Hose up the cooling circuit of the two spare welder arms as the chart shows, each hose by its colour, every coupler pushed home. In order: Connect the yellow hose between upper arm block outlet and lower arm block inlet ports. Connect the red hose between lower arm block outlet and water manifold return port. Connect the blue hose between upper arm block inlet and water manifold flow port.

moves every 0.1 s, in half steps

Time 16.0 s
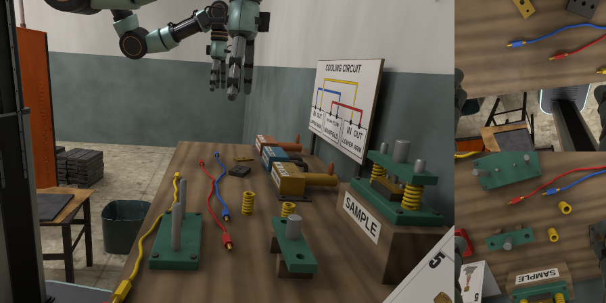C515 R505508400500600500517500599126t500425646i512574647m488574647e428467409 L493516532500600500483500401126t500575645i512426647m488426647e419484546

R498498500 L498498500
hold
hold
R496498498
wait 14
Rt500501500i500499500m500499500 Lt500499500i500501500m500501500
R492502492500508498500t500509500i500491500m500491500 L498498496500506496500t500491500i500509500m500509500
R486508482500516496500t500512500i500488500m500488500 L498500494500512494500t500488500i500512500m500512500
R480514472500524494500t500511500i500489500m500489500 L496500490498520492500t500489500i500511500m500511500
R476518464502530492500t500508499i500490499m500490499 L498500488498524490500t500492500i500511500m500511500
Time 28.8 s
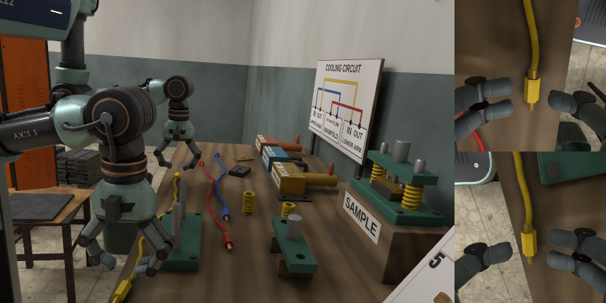C515 R467575353500600500599500489030t500475629i512523630m488523630e389529363 L469575472500600500400500498030t500525630i512477630m488477630e391529482

R502530498 L496530498
R500528498 L498526500
R498524500 L498522500
R498522500 L498520500
R498520500 L498520500
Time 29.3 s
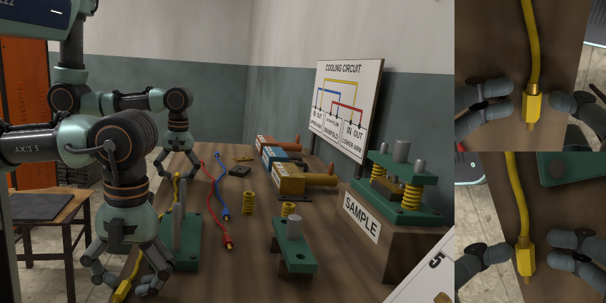C515 R468581353500600500599500489030t500475629i512523630m488523630e389529363 L469581472500600500400500499030t500525630i512477630m488477630e390529482

L498512500
R498506500m500501501
Rt500500501i500501501
Li500499501m500499501
hold
Rm500501502 Lt500500501
R498506498t500500502i500501502
hold
Rm500502502
Ri500502502 L498506500502500502500
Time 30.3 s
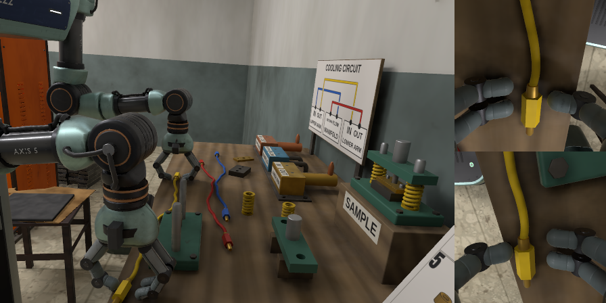C515 R468583353501600500599499489030t500476629i512523630m488523630e389529363 L469583472501600500400501499030t500524629i512477630m488477630e390529482

hold
Lt500500502m500499502
Rt500504501i500497501m500497501 Lt500496501i500503501m500503501
Rt500505500i500495500m500495500 Li500504501m500504501
Lt500496500i500505500m500505500
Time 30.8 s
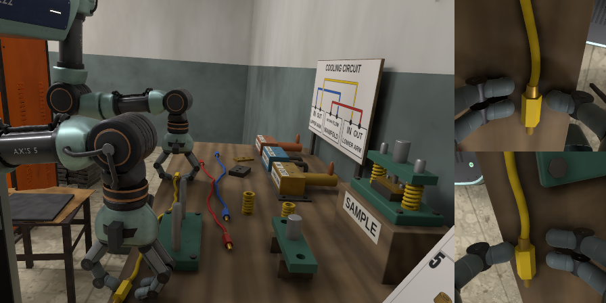C515 R468583353501600500599499489025t500478629i512521631m488521631e389529363 L469583472500600501400500498026t500522629i512479630m488479630e390529481

Rt500503500i500495500m500495500 L498506500t500497500i500505500m500505500
Ri500495500m500495500 Li500505500m500505500
R496506498t500502501 Lt500498500m500505500
Rt500503501i500496501m500496501 Lt500497501i500504501m500504501
Rt500503501i500496501m500496501 Lt500497501i500504501m500504501
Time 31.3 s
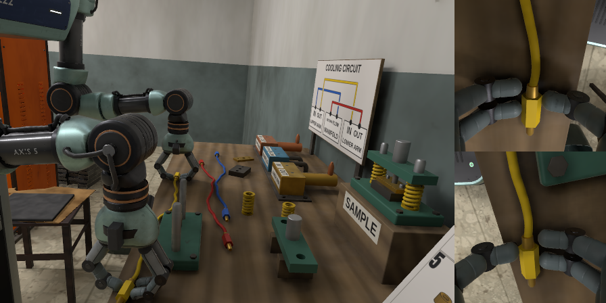C515 R468583353500600500599500489016t500482629i512514630m488515630e389529363 L469583472500600501400500498016t500519629i512485630m488485630e390529481

Rt500498501i500496501m500501501 Lt500501501i500504501m500499501
Ri500495500 Li500505500
Ri500495500 Lt500502500i500505500
Li500505500
Rt500502500i500500501m500499500 Lt500498500i500499500m500501500
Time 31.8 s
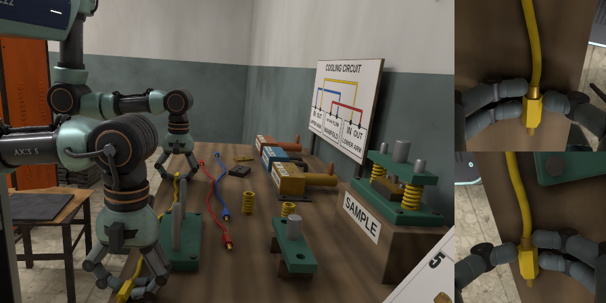C515 R468583353501600500599499489014t500481629i512509630m488514630e389529363 L469583472500600501400500498014t500519629i512491630m488486630e390529481

Rt500506498i500498499m500497499 Lt500494498i500501499m500504499
Rt500509496i500496497m500494497 Lt500490496i500504497m500506497
Rt500509496i500494497m500493497 Lm500507497
R496502500t500509496i500493497 L496500500t500491496i500506497
R496484500t500508497 L496484500
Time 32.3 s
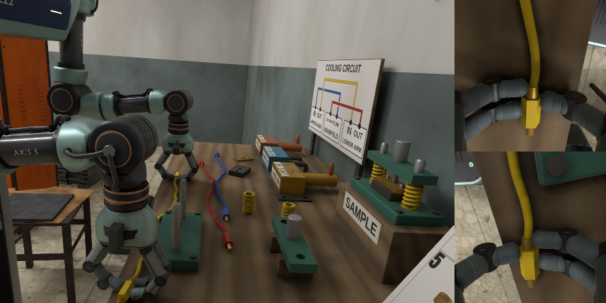C515 R468583353500600500599500489011t500483628i512509629m488514629e389529363 L469583472500600501400500498011t500516628i512490629m488487629e390529481

R496464500 L498464500498500500500m500507498
R498446502502504498500t500509496m500493497 L502446498496498498500i500507497
R500440504506506496500 L504438496492496496500
R506430506514510490500 L508430492484492492500
R510420510522512484500 L514420488476488488500
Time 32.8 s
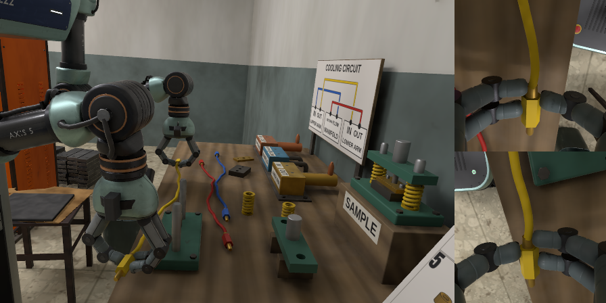C515 R469570354504600505599497484010t500484629i512509630m488513629e389529360 L470570471503600494400503495011t500516629i512490630m488487630e392529485

R510412512526516482500 L516412484472486488500
R510410514528518482500 L516410482470486486500
R512408514528518480500 L518408482468486486500
R512410514530516480500 L520410482468486486500
R512424514528516480500 L518424484470486486500
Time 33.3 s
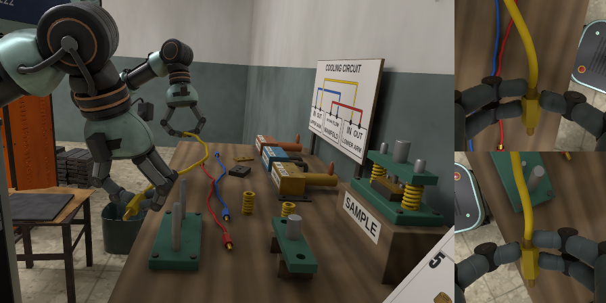C515 R472546358524594526593486468010t500484629i512509630m488513629e387526342 L476546466518594470403512480011t500516629i512490630m488487630e397526506

R512434514528518480500 L518436482468486486500
R512450516530518480500 L516450480468486486500
R512464516530516480500 L516464480468486486500
R512476516530516480500 L518476480468486484500
R512484514528518480500 L518484480468486484500
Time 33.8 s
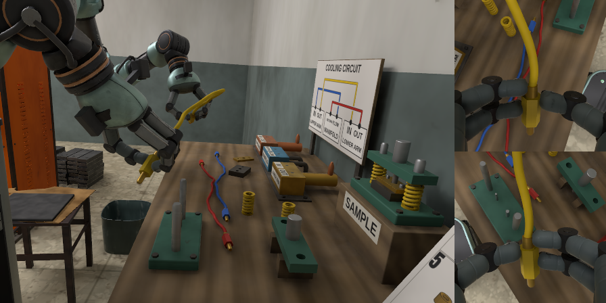C515 R477534362544578543584481449010t500484629i512509630m488513629e378518325 L481534460534579449408516464011t500516629i512490630m488487630e396516526

R512490516528518478500 L518490480470486484500
R512494516528518478500 L520494482470484484500
R512494516528518480500 L520494480468484484500
R512494516528518480500 L518492480468486484500
R512494516528518478500 L518492480470486486500
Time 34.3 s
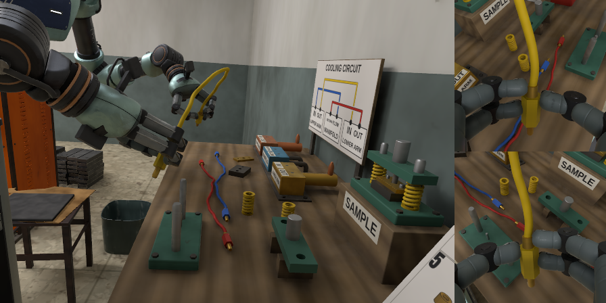C515 R481532366564557551571482431010t500484629i512509630m488513629e367516323 L487531454551557436416516447011t500516629i512490630m488487630e388515527

R512494516528518478500 L518494480470484486500
R512494518528518480500 L518492478468484484500
R512492518526518480500 L518494480470486484500
R514492518528518480500 L520494480470486484500
R514494518528518480500 L520494480470486486500
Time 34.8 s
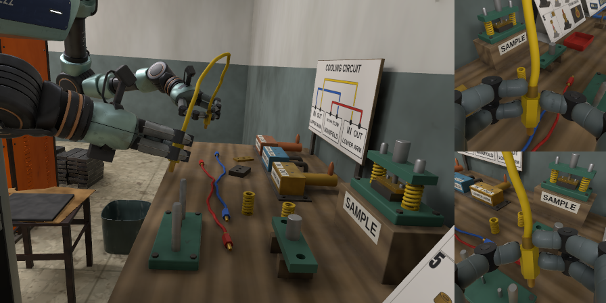C515 R485529371581530550555490417010t500484629i512509630m488513629e359520336 L493529449566531431426509433011t500516629i512490630m488487630e379520514

R512494518526516480500 L518494480470486486500
R510494518524516482500 L516494480472486486500
R508494514520512484500 L512494484478488490500
R506496510514510488500 L508494490484492492500
R504498504508506494500 L504496494
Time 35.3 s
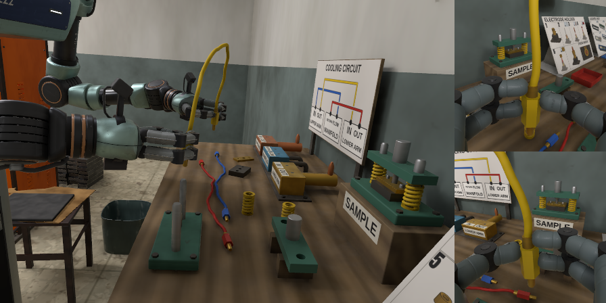C515 R488528374590508543543499410010t500484629i512509630m488513629e357524354 L497528444575508435435501424011t500516629i512490630m488487630e375524498

R500498502
hold
hold
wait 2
B501503503
B505511510
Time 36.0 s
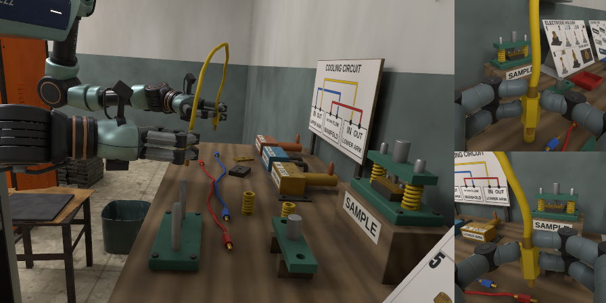C515 R489528374590507542543500410010t500484629i512509630m488513629e357524355 L497528444576507435435500424011t500516629i512490630m488487630e375524498

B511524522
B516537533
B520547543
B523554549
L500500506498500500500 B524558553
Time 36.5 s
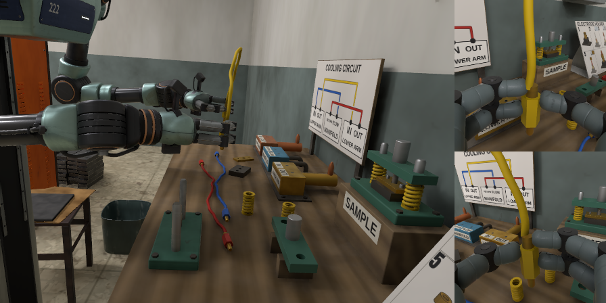C515 R505528409584507554554500416010t500484629i512509630m488513629e376524372 L505528479583508445445500416011t500516629i512490630m488487630e377524517

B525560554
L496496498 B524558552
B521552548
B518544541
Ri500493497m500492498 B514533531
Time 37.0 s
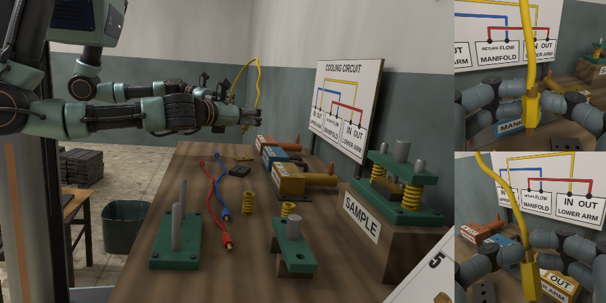C515 R519528457574507567567500426006t500487627i512507629m488512629e400524401 L508528526591507460460500408011t500516629i512490630m488487630e374524543

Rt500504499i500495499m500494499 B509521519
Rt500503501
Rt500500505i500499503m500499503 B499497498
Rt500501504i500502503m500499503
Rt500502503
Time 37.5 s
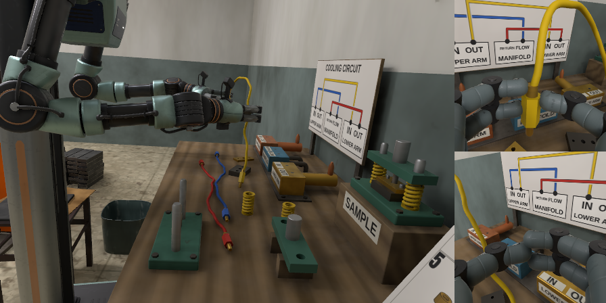C515 R521528467571507570570500429000t500493629i512503630m488505630e403524405 L506527536593507464463500407011t500516629i512490630m488487630e374524546

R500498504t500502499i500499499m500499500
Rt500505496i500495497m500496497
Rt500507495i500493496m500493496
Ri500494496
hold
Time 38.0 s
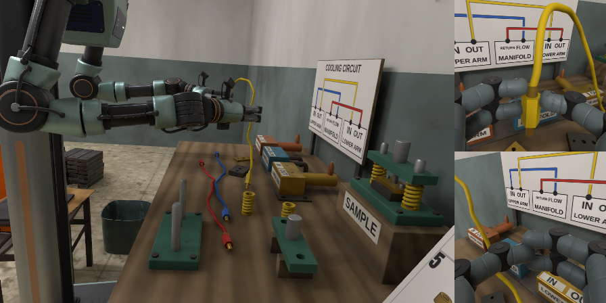C515 R521528468571507570570500429000t500496627i512502630m488502629e403524406 L507528537593507464464500407011t500516629i512490630m488487630e374524547

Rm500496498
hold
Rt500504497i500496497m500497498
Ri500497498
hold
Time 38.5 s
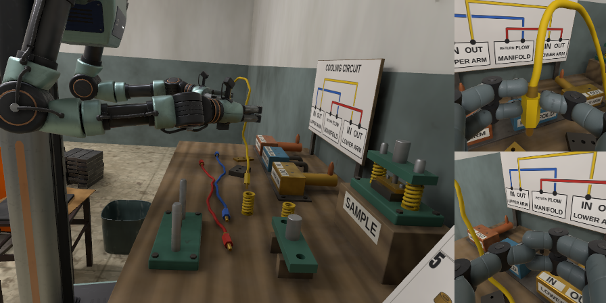C515 R521528468571507570570500429000t500496627i512502629m488502629e403524406 L507528537593507464464500407011t500516629i512490630m488487630e374524547

hold
Ri500496497
Ri500497497m500497498
Rt500500499i500500499m500500499
R498502500498500500500t500498500i500502500m500502500
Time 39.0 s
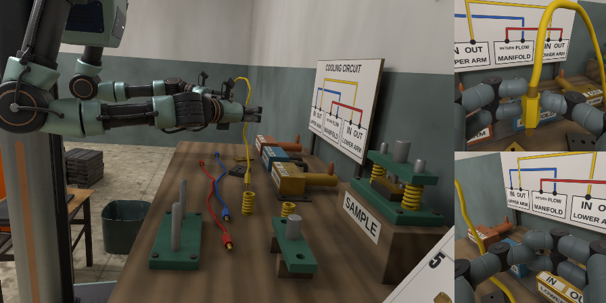C515 R521528468571507570570500429000t500495627i512503629m488503629e403524406 L507528537593507464464500407011t500516629i512490630m488487630e374524547

R496518496494498500500t500493501i500507501m500507501
R492536494488498502500t500485503i500516502m500515502
R488556492482498504500t500482503i500520501m500517501
R486568490478496504500t500485503m500515501
R484574488476496504500t500492501
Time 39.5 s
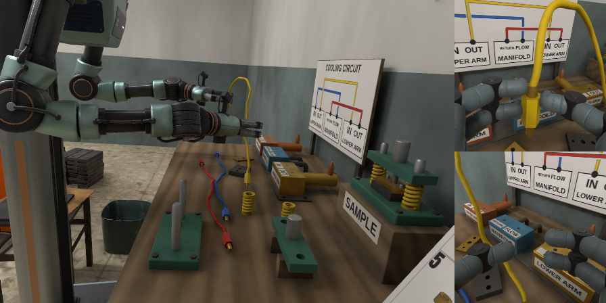C515 R519541466569519570572492431028t500476631i512522630m488521631e402524405 L507528537593507464464500407011t500516629i512490630m488487630e374524547

R486576488476496504500i500503500
R486576490476496504500
R486578490474496504500t500501499i500499500m500500499
R486572490476496504500m500499500
R486566490478496504500
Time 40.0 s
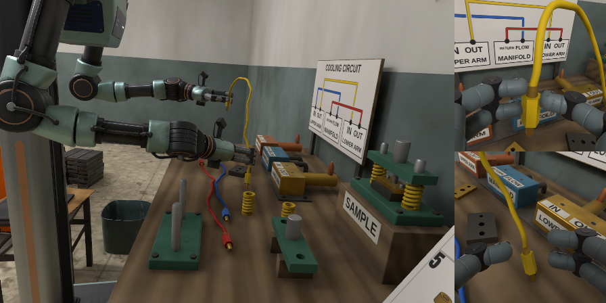C515 R515562463566536566575480437030t500475630i512523630m488523630e402524406 L507528537593507464464500407011t500516629i512490630m488487630e374524547

R488554492482496502500
R492540494486498502500
R496522498
hold
hold
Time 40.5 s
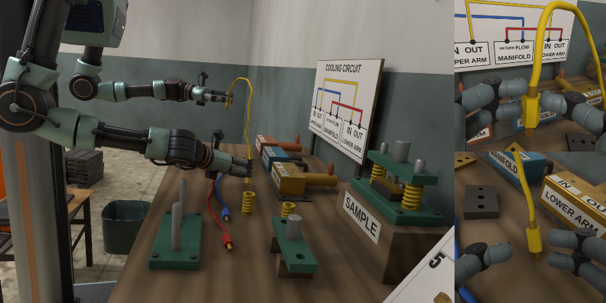C515 R514569463564542564576475440030t500476630i512523630m488523631e402524408 L507528537593507464464500407011t500516629i512490630m488487630e374524547

R498498500498500500500
R504502504494500500500
R512508510490500500500
R520510516486502498500
R522512518484502498500
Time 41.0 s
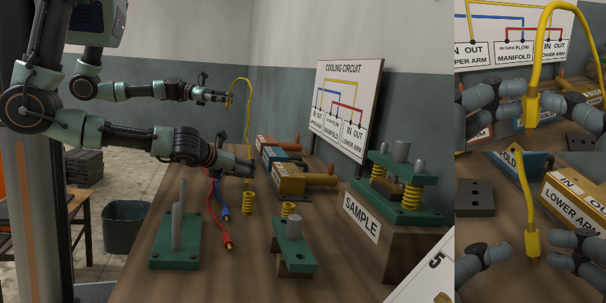C515 R517571465565547560575470441030t500476630i512523630m488523631e403526412 L507528537593507464464500407011t500516629i512490630m488487630e374524547

R520512518488502500500
R518512516492502500500
R516510514
R512510512
R508504508
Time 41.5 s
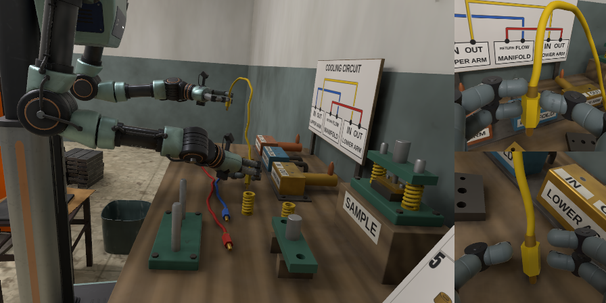C515 R522575469566550557575467442030t500476630i512523630m488523631e408527419 L507528537593507464464500407011t500516629i512490630m488487630e374524547

hold
hold
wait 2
R500500500t500504500i500496500m500496500
Rt500505500i500495500m500495500
Rm500495500
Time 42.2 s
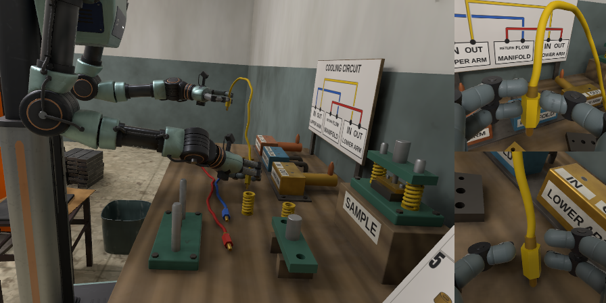C515 R522575469566550557575467442023t500479630i512520630m488519631e408527420 L507528537593507464464500407011t500516629i512490630m488487630e374524547

Rt500503500i500495500m500495500
Rt500503500i500495500m500495500
Rt500503500i500495500m500495500
Rt500503500i500495500m500495500
Rt500504500i500495501m500500499
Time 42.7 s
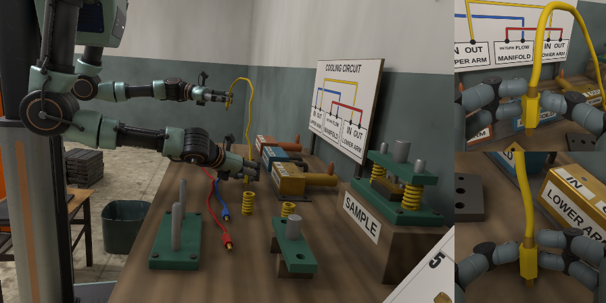C515 R522575469566550557575467442014t500483630i512514630m488514631e408527420 L507528537593507464464500407011t500516629i512490630m488487630e374524547

Rt500499499i500495500
Rt500498499i500495500m500501499
Rt500503498i500498498m500496499
Rt500508496i500497497m500493498
Rt500511495i500496496m500491497
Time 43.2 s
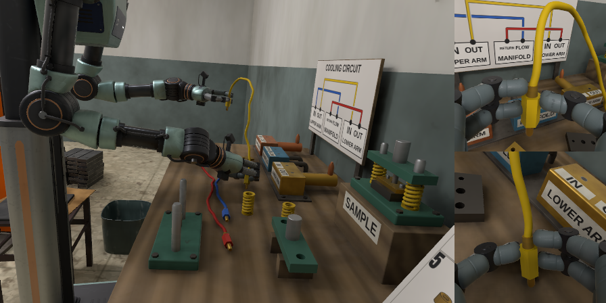C515 R522575469566550557575467442010t500484629i512510630m488513630e408527420 L507528537593507464464500407011t500516629i512490630m488487630e374524547

Rt500509496i500495497m500493497
Ri500494497m500492497
R500496500t500508496i500493497 L500498500
R502480500506500498500 L508502504
R504460502514502498500 L518506508
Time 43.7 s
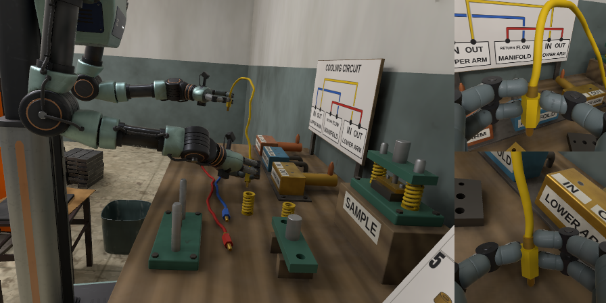C515 R523574469566549557575467442009t500485629i512510630m488512631e408527420 L507528537593507464464500407011t500516629i512490630m488487630e375525547

R506440502522506496500 L528510514500498500500
R510426502526508496500 L536512518500496500500
R514418504530508494500 L542514520
R518420506530508494500 L548518522500496500500
R534430512532508494500 L560524527500496500500
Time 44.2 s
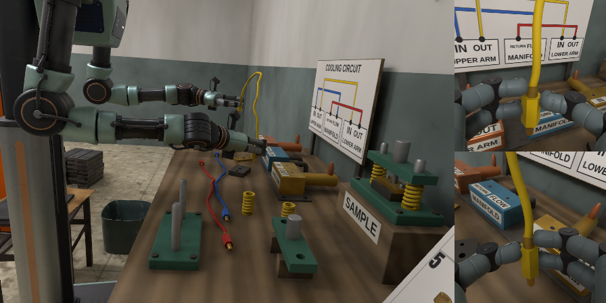C515 R526555470571532562569480431009t500485629i512510630m488512631e407527417 L518532542594507466466500406011t500516629i512490630m488487630e385527549

R552440520532508494500 L572528533500496500500
R568458525532508494500 L582532539500496500500
R572472527528506494500 L584532539500494500500
R568486523524506496500 L576534533
R556498518518506496500 L562536525500496502500
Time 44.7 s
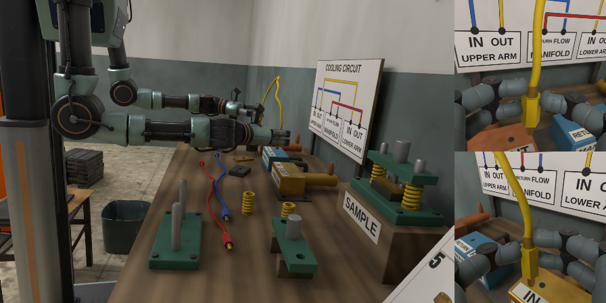C515 R545545477577510563564497423009t500485629i512510630m488512631e421529423 L541542552595507469469500405011t500516629i512490630m488487630e406528552

R540516512512504498500 L544540516
R528530508506502498500 L530542510500498500500
R520538504 L522544504t500491496i500507497m500508497
R516536502 L516538500
R508522500 L508522498
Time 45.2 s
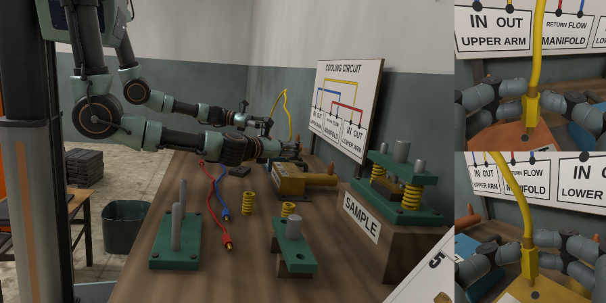C515 R552552479578507562563500422009t500485629i512510630m488512631e431529426 L548552554595507470470499405011t500516629i512490630m488487630e418526553

hold
hold
R496498498
hold
hold
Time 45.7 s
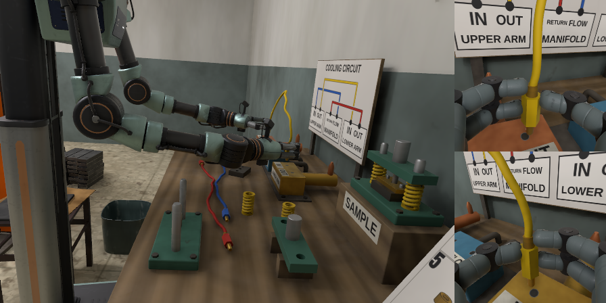C515 R552553479578507562563499422009t500485629i512510630m488512631e431529426 L548553554595507470470500405011t500516629i512490630m488487631e419526552

R502502498t500512493i500490494m500489494 L506502500t500487493i500510495m500511495
R502506498t500513493m500488494 L512506500502500500500t500486492i500511494m500512494
R502510498 L510508500
R500510498 L502510500i500511494
R498508500 L498510500
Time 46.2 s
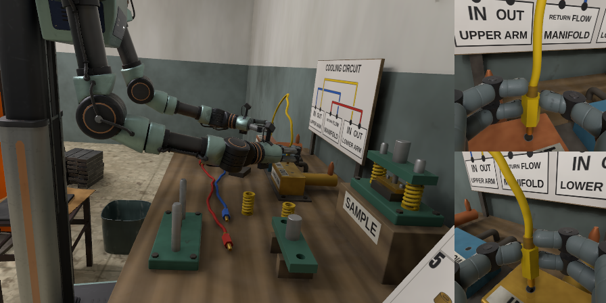C515 R553556478578507562563500422008t500486629i512510630m488512631e433529426 L550556555595507470470500405010t500516629i512491630m488487630e422525553

R496508500 L498508500
R496510500 L498510500
R496512498 L496512500
R496512496 L494514500
R494514496 L494512500
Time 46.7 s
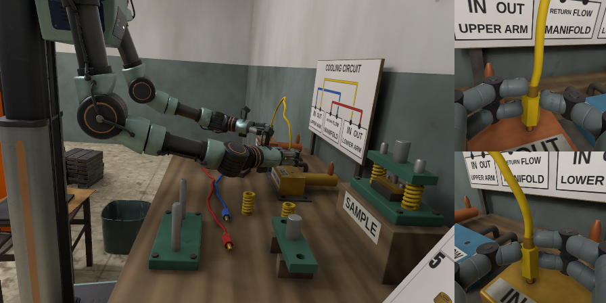C515 R552559478578507562563499422008t500486629i512510630m488512631e433529426 L550559555595507470470500405009t500516629i512491630m488487630e423525553

R494520496 L492518500
R494522496 L494522500
R496524496 L496522500
R496528496 L494526500
R496528496498500502500 L494528500
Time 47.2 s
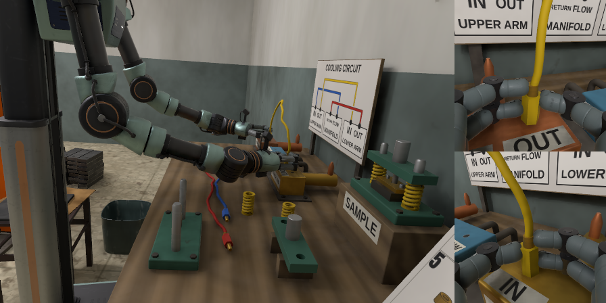C515 R552561478578506563563499422008t500486629i512510630m488512631e435528426 L549561555595506470470501405009t500516629i512491630m488487631e425524553

R496526496 L494528500
hold
hold
hold
R496516496 L496514500
R496508498 L496506500
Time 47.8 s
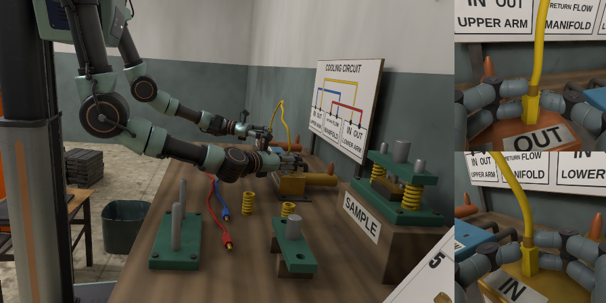C515 R552561478578506563563499422008t500486629i512510630m488512631e435528426 L550562555595506470470501405009t500515629i512491630m488487631e426524553

R496502498 L496500500
R496496498 L496496500
hold
L496496500
hold
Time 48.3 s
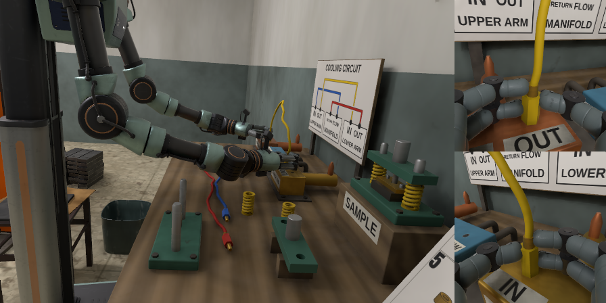C515 R552561478578507562563499422008t500486629i512510630m488512631e434529426 L550561555595507470470500405009t500516629i512491630m488487631e424525553

hold
Rt500511493i500491495m500490494 Lt500488493i500509495m500510495
Rt500503498i500500498m500498497 Lt500496497i500500498m500502497
Rt500494500i500510500m500507499 Lt500505499i500489500m500493499
Rt500490501i500511500m500510499 Lt500509501i500486501m500490500
Rt500490502i500513501m500511500 Lt500510501i500487501m500490500
Rt500494501i500507501m500507500 L498498498t500506501i500493501m500494501
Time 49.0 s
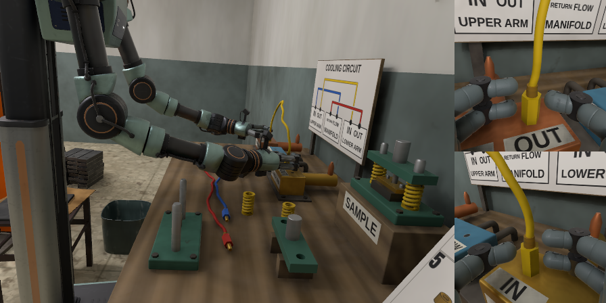C515 R552561478578507563563499422026t500477630i512520630m488521630e433529426 L549561555595507470470500405027t500523630i512479631m488479630e423524553

R500498500t500498500m500503500 Lt500502500m500498500
Lt500499500
Rm500499500
Lt500499500
R490494496 L490494500
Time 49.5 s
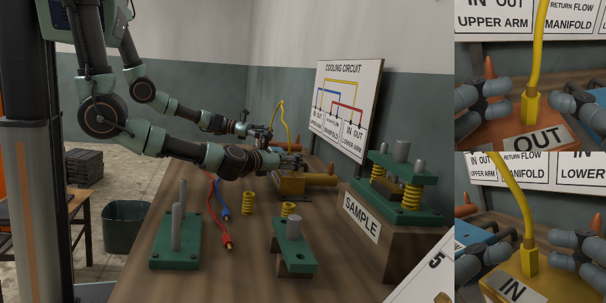C515 R552561478578507563563499422031t500475630i512523631m488523630e434529426 L549561555595507470470500405030t500524630i512477631m488477631e423524553

R478488488 L474486504
R462478486 L458478504
R450472488 L446470502
R442464491498498500500 L438464501502502500500
R436456487492496500500 L430458501508504504500
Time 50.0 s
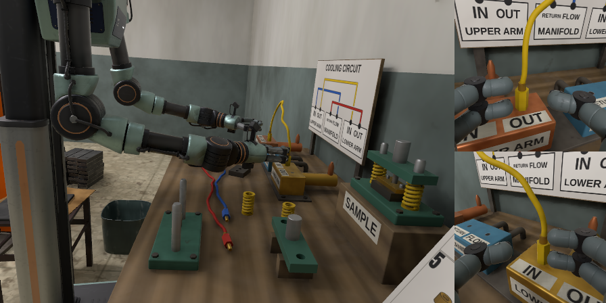C515 R540554475577508563563498423031t500475630i512523631m488523630e422529423 L537554556595509470469501405030t500524630i512477631m488477631e409527554

R442452477482492500500 L430454501516508508500
R456454466474488502500 L436452501524512510500
R468456460468484502500 L442454503528514514500
R474458458466484502500 L448456504530516516500
R476460460466484502500 L450460504532516516500
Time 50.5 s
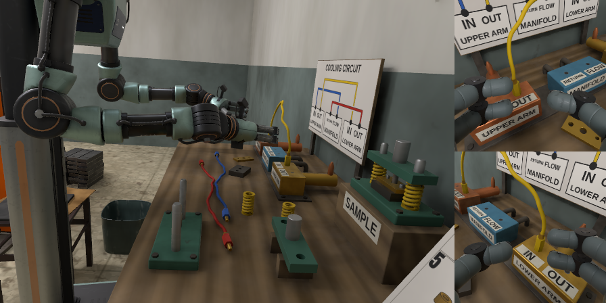C515 R530543466569527567572480434031t500475630i512523631m488523630e413527409 L521543556589528463458519411030t500524630i512477631m488477631e391525563

R474464462466484502500 L450464504532516514500
R474470466464482502500 L452472504530516514500
R478478468464484502500 L458478502530516516500
R482486472466484502500 L462484502530516516500
R482490474466484502500 L464490502532516516500
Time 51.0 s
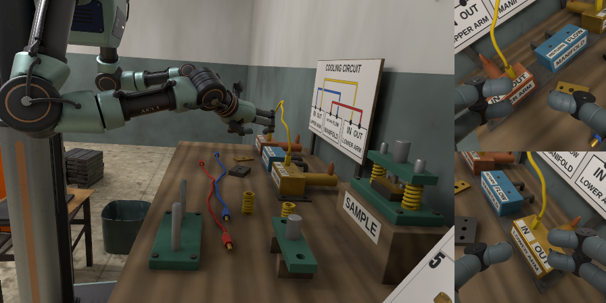C515 R524538457558549565581464454031t500475630i512523631m488523630e417522391 L510538557578550462442535426030t500524630i512477631m488477631e385519577

R482492474466484502500 L466494502532516516500
R480492474466484502500 L466492500530516516500
R480494476466484504500 L466492500530516514500
R482492476466484504500 L466492502532516514500
R482492476466484502500 L466494502532514516500
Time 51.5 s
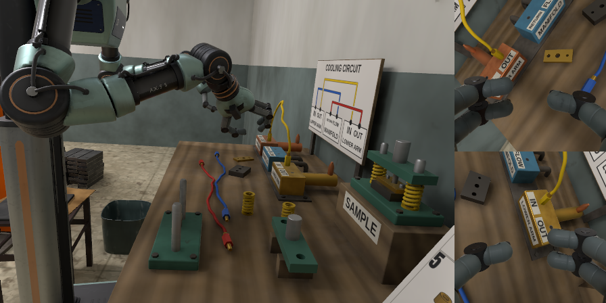C515 R519537451548569554587456479031t500475630i512523631m488523630e423519384 L501537558565570470428545447030t500524630i512477631m488477631e386516582

R482494476466484502500 L466494502530514516500
R482494476464484502500 L464494500530516516500
R482494478466484502500 L466494500530516516500
R480494478466484504500 L466492500530514516500
R482494478466484504500 L468492500530514516500
